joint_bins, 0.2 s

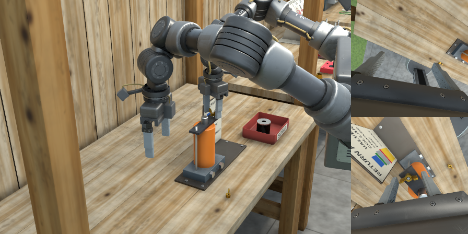R joints 115 15 -112 101 -71 20 122, 517 -124 215, 0 0 -100, -80 60 0, 54. L joints 134 32 -131 91 -75 36 141, 549 332 331, 0 0 -100, 0 -100 0, 110. Torso joints 749. Base. Camera 165 1317 905, 29 -85 -43, -95 -31 -2

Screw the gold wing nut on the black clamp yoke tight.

129 122 129 119 127 132 126 124 128 128 128 128 128 128 128 255 128 128 128 128
